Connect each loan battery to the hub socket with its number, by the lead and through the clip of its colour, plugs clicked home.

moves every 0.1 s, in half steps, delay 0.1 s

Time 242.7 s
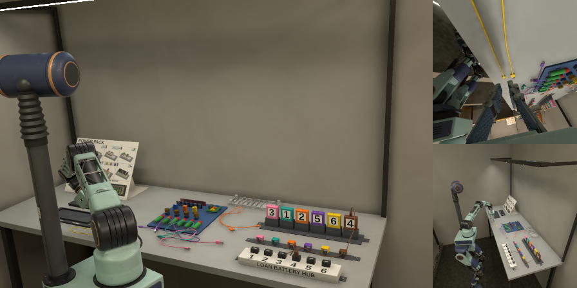C515 R384678643563572472541499591019e379593593

hold
hold
hold
hold
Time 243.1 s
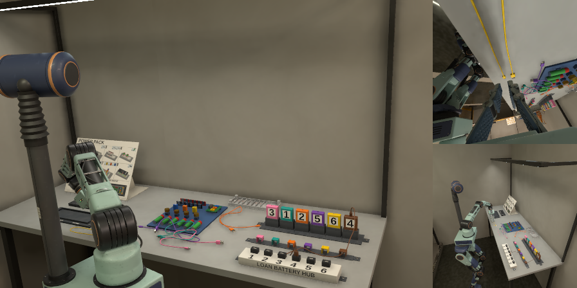C515 R383678643563572472541499591019e379593593

hold
hold
hold
hold
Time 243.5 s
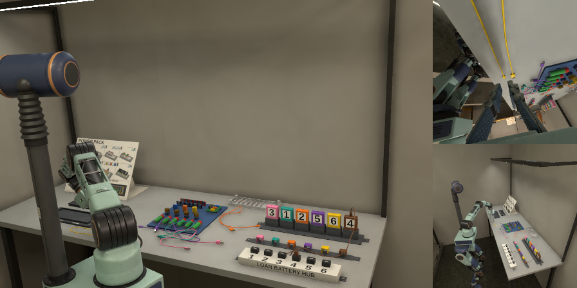C515 R383678643563572472541499591019e379593593

hold
hold
hold
hold
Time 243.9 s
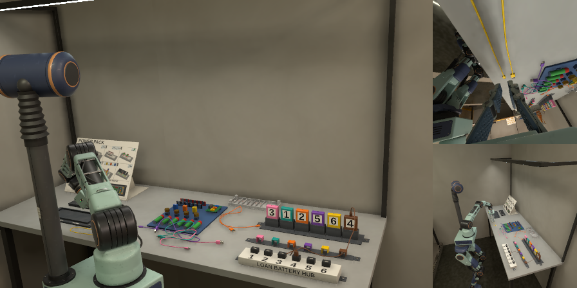C515 R384678643563572472541499591019e379593593

hold
hold
hold
hold
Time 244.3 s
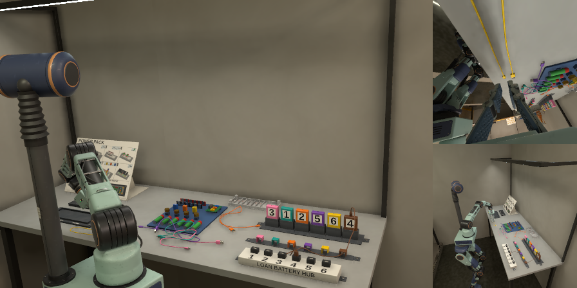C515 R384678643563572472541499591019e379593593

hold
hold
hold
hold
